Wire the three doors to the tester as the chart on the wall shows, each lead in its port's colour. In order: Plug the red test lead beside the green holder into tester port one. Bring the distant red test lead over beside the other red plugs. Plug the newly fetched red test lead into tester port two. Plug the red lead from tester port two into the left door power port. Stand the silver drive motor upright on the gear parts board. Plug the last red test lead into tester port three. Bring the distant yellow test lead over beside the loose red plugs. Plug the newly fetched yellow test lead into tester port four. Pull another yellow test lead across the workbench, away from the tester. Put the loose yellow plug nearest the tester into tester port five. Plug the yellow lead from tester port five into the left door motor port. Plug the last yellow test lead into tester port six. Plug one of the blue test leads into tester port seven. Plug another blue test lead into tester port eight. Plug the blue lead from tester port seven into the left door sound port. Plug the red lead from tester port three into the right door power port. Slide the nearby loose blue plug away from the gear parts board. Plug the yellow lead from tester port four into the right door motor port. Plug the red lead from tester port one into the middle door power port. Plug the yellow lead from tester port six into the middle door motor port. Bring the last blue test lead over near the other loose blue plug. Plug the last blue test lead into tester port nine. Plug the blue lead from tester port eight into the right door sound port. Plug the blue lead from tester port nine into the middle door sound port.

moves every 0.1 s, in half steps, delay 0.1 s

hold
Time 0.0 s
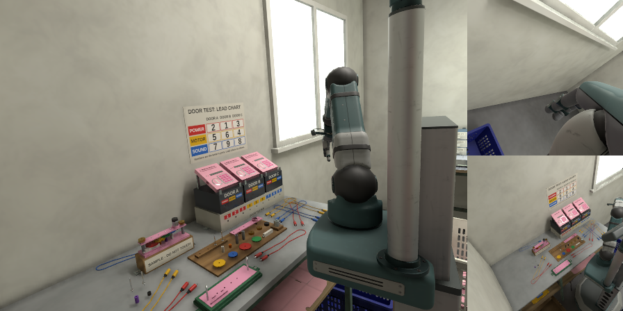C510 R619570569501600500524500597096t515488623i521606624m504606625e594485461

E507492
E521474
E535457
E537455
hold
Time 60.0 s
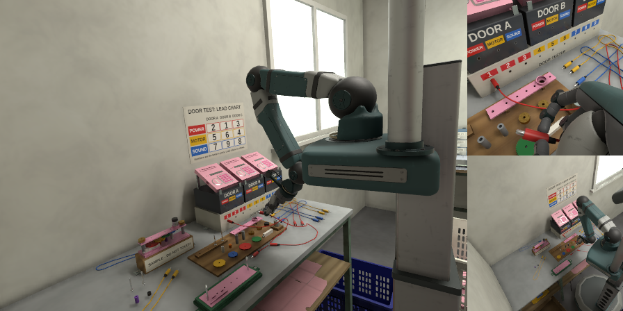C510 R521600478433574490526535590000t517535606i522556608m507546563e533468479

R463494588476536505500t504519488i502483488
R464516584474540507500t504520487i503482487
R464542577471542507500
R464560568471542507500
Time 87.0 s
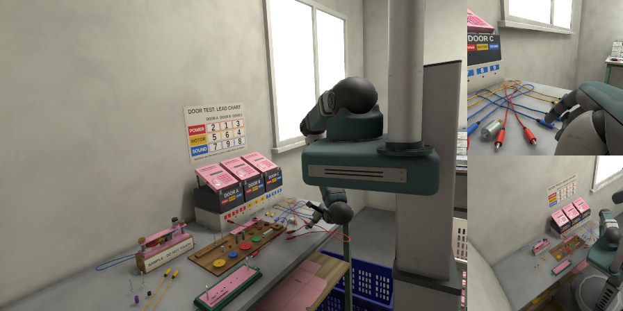C510 R572618492454571553558479579047t515504623i515589624m506543574e581522500

hold
hold
hold
hold
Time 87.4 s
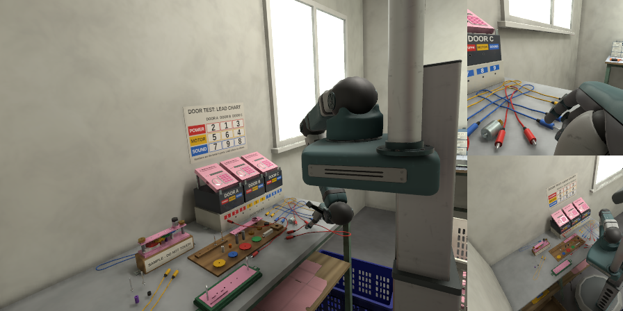C510 R573618492454571553558479579047t515504623i515589624m506543574e581523500

hold
hold
R488502495496496501500
R471502491491490502500
R453504483489482502500
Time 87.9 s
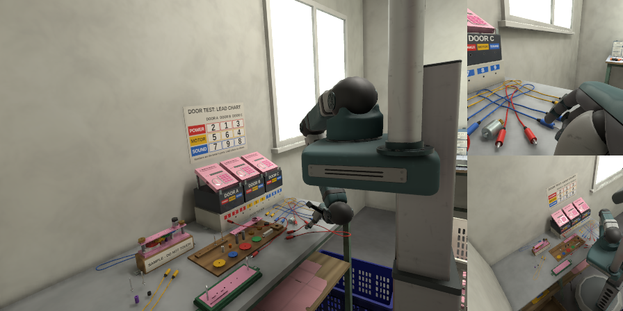C510 R571619491453572551557481580047t515504623i515589624m506543574e578522500

R442504479486478502500
R452504481487482501500
R465502488490488501500
R458504486489484502500
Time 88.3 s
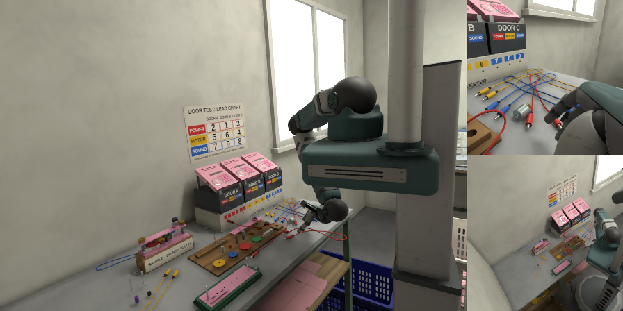C510 R561620487446576538546489588047t515504623i515589624m506543574e567519499

R443506480486480502500
R446504481486480499500
R460502484489484499500
R479502491
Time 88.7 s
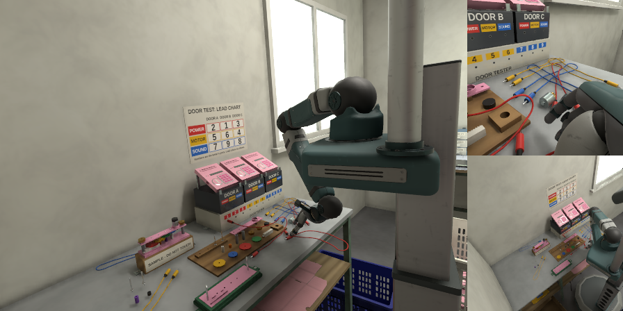C510 R551621483442578523534497594047t515504623i515589624m506543574e555514497

hold
hold
hold
hold
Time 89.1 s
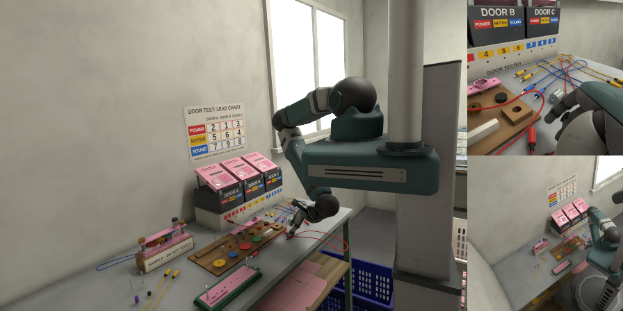C510 R549621482442578521532499595047t515504623i515589624m506543574e553514496

R500498500500498500500
R498486501503494495500t501506495i501490487
R497476503507488486500t501511487i501488484
R495476507516470467500t501511485i501490486
R492482509526452448500t501509488i501492494
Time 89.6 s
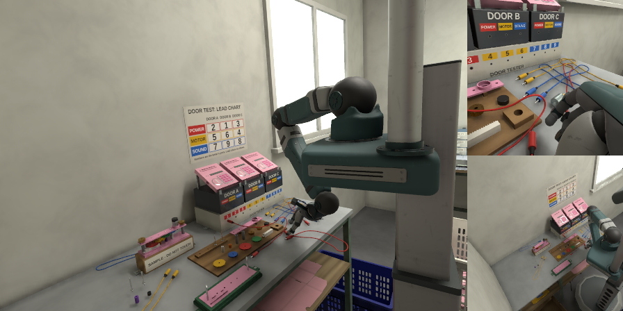C510 R549618483446582520525493596032t516513615i516577610m506543574e553509497

R491490511533442437500t501510495i501491499
R491494511536438432500t501511498i501489500
R491496511539438432500t500504499i500499499
R491498511539438432500t500507498i501494497m500500498
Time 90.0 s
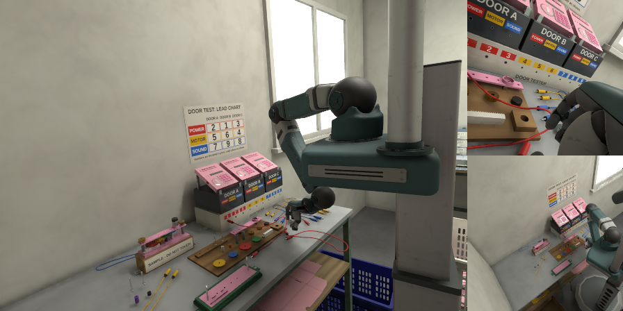C510 R548616485479594526475469592015t517525607i517567608m506543574e549505496

R488502511539440432500t500503500i500497500m500500501
R488506511540440433500t500500499i501494499m500500499
R489518509543442433500t501507497i502488496m500500498
R491530508541446438500t500501500i500500501m500500501
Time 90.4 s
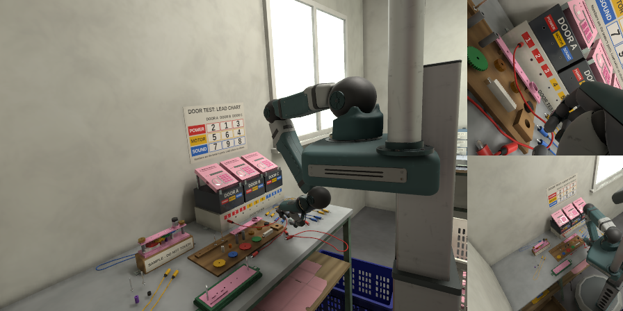C510 R547617489510584554421474555008t517529605i518560605m506543573e543506493

R492530507532460451500t501507499i501496499m500500499
R495524504522474468500t500499502i499506503m500500502
R497514500512486484500
hold
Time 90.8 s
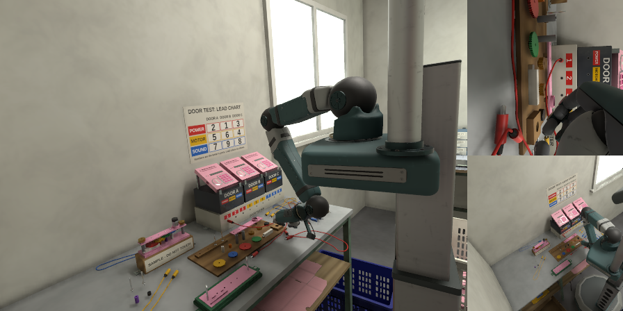C510 R547622491517569571406489533006t518532606i518562607m506543574e541513491

hold
hold
R503512500t500499500
R506524500499502498500
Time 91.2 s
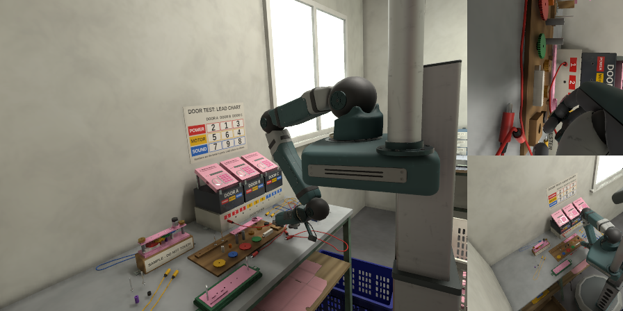C510 R546622490516569571406489532007t517531606i518563608m506543574e541514491

R504530502
R498530501
R496522501
R497514500
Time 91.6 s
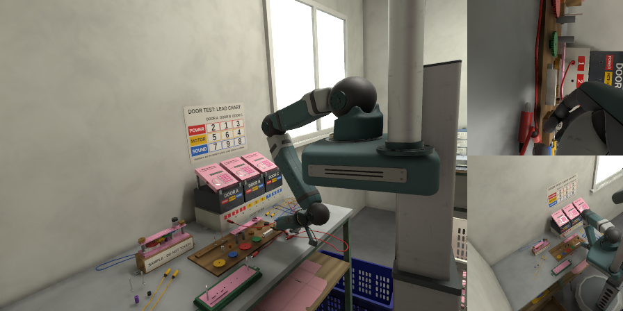C510 R547629491517569570406490533008t517530606i518563608m506543574e542519490

hold
hold
hold
hold
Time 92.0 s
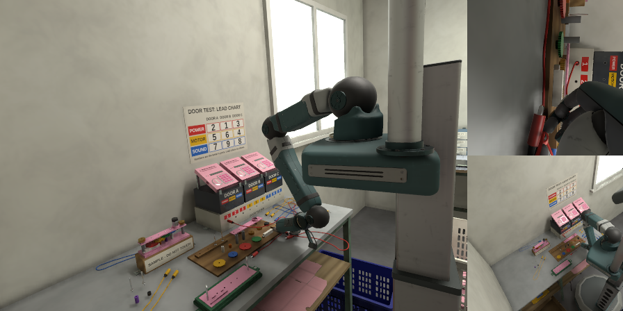C510 R547629491517569570406490533008t517530606i518563608m506543574e542519490

Rt500501500i500499500
Rt500505500i500495500
hold
Ri500495500
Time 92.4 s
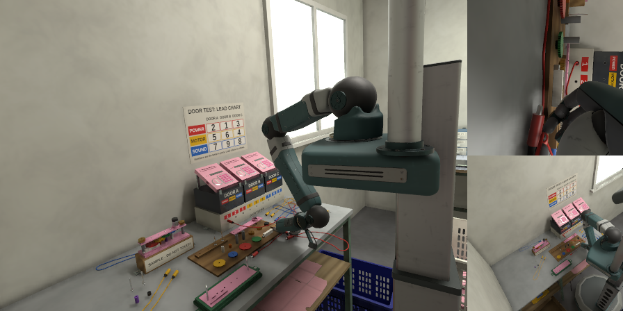C510 R547629491517569570406490533005t517533606i518561608m506543574e542519490

Rt500498500i500499500
Rt501500499i501498499m500500499
Rt501503498i501496497m500500497
hold
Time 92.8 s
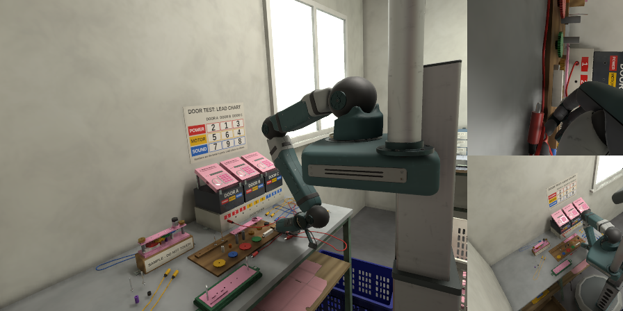C510 R547629491517569570406490533003t518533606i519559608m506543574e542519490

R498500501500500500500i500496498m500500497
Rt500503499m500500497
Ri501496499m500500497
Rm500500497
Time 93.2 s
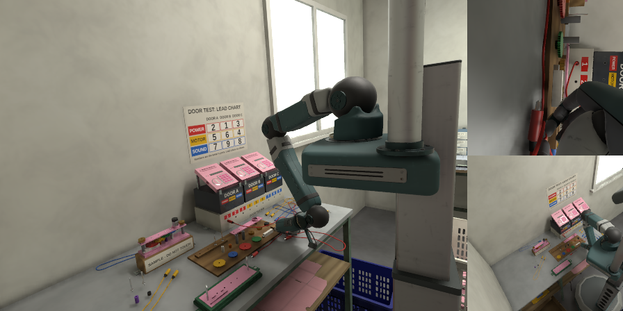C510 R547629491517569570406490533001t518535605i519557607m507543570e542519490

Rt500504499m500500497
Ri500495498m500500497
Rm500500497
Rm500500497
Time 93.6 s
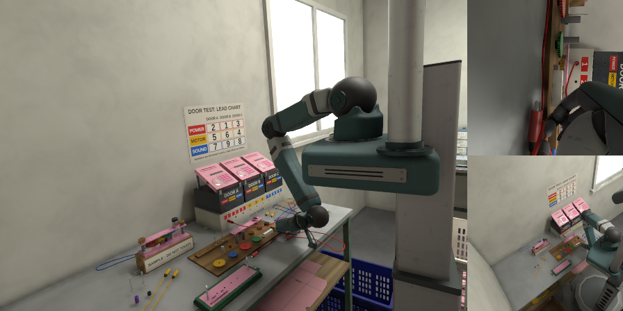C510 R547629491517569570406490533000t518535606i518557608m507543565e542519490

Rt500505498i501494497m500501498
hold
hold
Rm500501499
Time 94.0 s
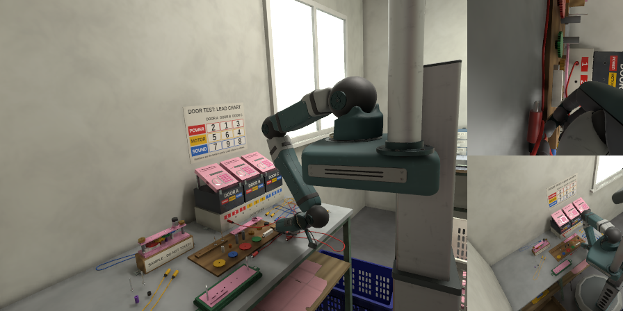C510 R547629491517569570406490533001t518535606i518557608m507544563e542519490

Rt501506498
hold
hold
hold
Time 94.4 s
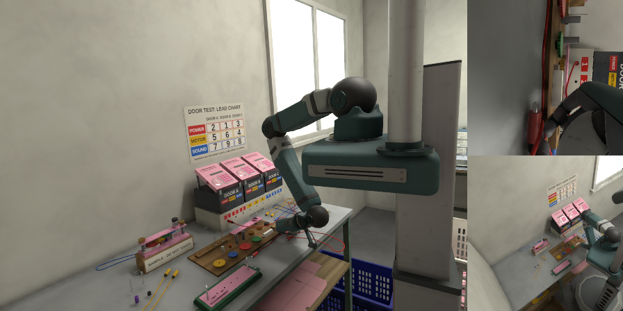C510 R547629491517569570406490533001t518535606i518557608m507545562e542519490

hold
hold
hold
R502500499
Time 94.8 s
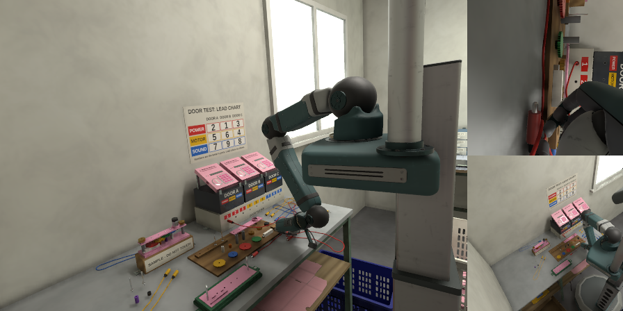C510 R547629491517569570406490533001t518535606i518557608m507545562e542519490

R506494495
R511486491500502500500
R511474488
R512466487
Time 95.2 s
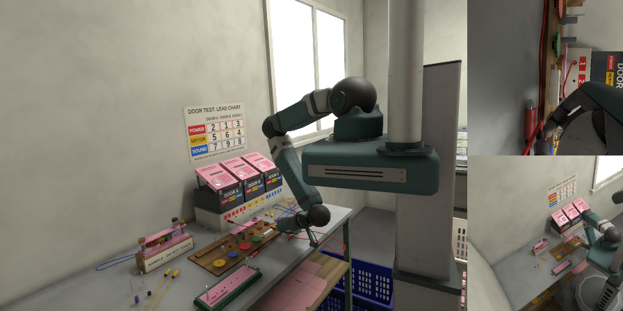C510 R548626489517569570406490534001t518535606i518557608m507545562e542518490

R509458486498496491500
R504452486494488481500
R493454480486470459500
R483462475479452439500
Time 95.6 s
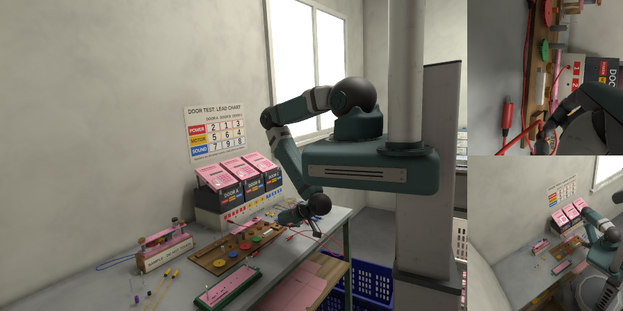C510 R549617486521569569403505524001t518535606i518557608m507545562e539505491

R478470472475438429500
R477480470472430429500
R477488467472426431500
R477496470469422437500
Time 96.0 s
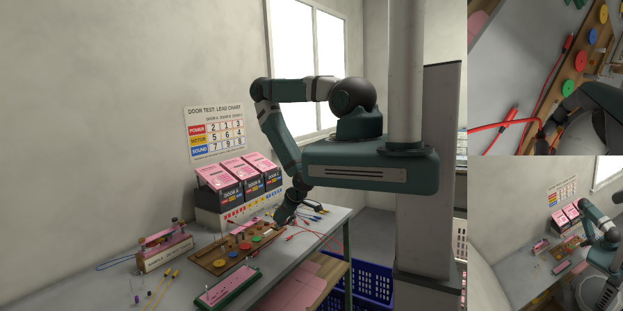C510 R544613480523570568419552474001t518535606i518557608m507545562e531478482

R475500469466420440500
R475500469463418442500
R475500469460416448500
R475500469455416452500
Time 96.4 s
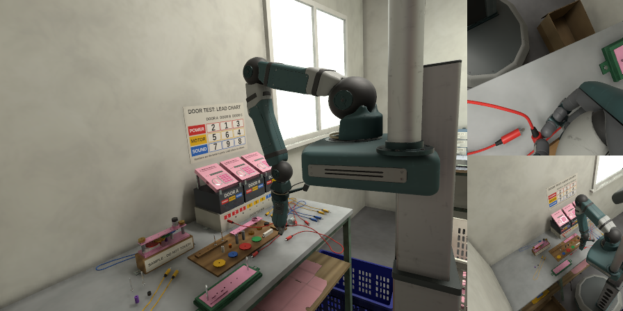C510 R540613473514578561475562426000t518539605i519553606m507545562e526467473

R477506470451418455500t500503498i501497499
R476514473446420459500t500502499
R478526474442422463500t499501502i500499502m500499512
R480536475440428468500t499502502
